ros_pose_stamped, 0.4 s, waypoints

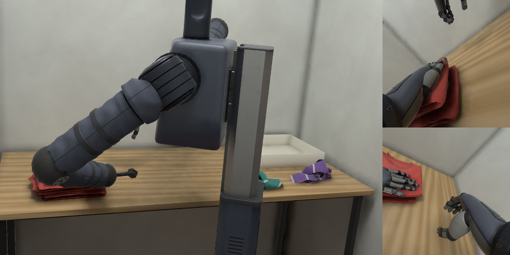R 350 -363 152, 9 0 -100, 100 0 9, 50, tips 15 14 124, 21 79 126, 4 79 125, -13 80 121, -27 82 109. L 401 -168 -1, 31 -38 -87, -54 68 -49, 28, tips 56 -104 74, 27 -141 100, 5 -153 102, -17 -142 101, -40 -123 85. Base. Camera -155 1220 610, 16 -96 -24, -98 -18 7
right_pose: {position: {x: 0.3504, y: -0.3632, z: 0.1523}, orientation: {x: 0.705, y: 0.708, z: 0.032, w: 0.029}}
right_gripper: {position: 0.0499}
right_thumb: {thumb_x: 0.0147, thumb_y: 0.0143, thumb_z: 0.1240}
right_index: {index_x: 0.0208, index_y: 0.0793, index_z: 0.1255}
right_middle: {middle_x: 0.0041, middle_y: 0.0791, middle_z: 0.1254}
right_ring: {ring_x: -0.0126, ring_y: 0.0801, ring_z: 0.1215}
right_little: {little_x: -0.0273, little_y: 0.0816, little_z: 0.1090}
left_pose: {position: {x: 0.4015, y: -0.1684, z: -0.0008}, orientation: {x: -0.316, y: 0.914, z: -0.240, w: 0.084}}
left_gripper: {position: 0.0280}
left_thumb: {thumb_x: 0.0556, thumb_y: -0.1040, thumb_z: 0.0743}
left_index: {index_x: 0.0267, index_y: -0.1411, index_z: 0.1000}
left_middle: {middle_x: 0.0048, middle_y: -0.1528, middle_z: 0.1025}
left_ring: {ring_x: -0.0169, ring_y: -0.1423, ring_z: 0.1010}
left_little: {little_x: -0.0400, little_y: -0.1226, little_z: 0.0850}
base: {forward: 0.0000, left: 0.0000, turn_left: 0.000}

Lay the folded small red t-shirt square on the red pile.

right_pose: {position: {x: 0.3502, y: -0.3630, z: 0.1523}, orientation: {x: 0.705, y: 0.708, z: 0.032, w: 0.029}}
right_gripper: {position: 0.0497}
right_thumb: {thumb_x: 0.0150, thumb_y: 0.0150, thumb_z: 0.1239}
right_index: {index_x: 0.0208, index_y: 0.0795, index_z: 0.1258}
right_middle: {middle_x: 0.0041, middle_y: 0.0793, middle_z: 0.1255}
right_ring: {ring_x: -0.0126, ring_y: 0.0803, ring_z: 0.1215}
right_little: {little_x: -0.0272, little_y: 0.0816, little_z: 0.1090}
left_pose: {position: {x: 0.4008, y: -0.1677, z: -0.0156}, orientation: {x: -0.318, y: 0.914, z: -0.240, w: 0.084}}
left_gripper: {position: 0.0286}
left_thumb: {thumb_x: 0.0552, thumb_y: -0.1042, thumb_z: 0.0740}
left_index: {index_x: 0.0268, index_y: -0.1449, index_z: 0.0951}
left_middle: {middle_x: 0.0039, middle_y: -0.1525, middle_z: 0.1020}
left_ring: {ring_x: -0.0178, ring_y: -0.1463, ring_z: 0.0958}
left_little: {little_x: -0.0393, little_y: -0.1218, little_z: 0.0858}
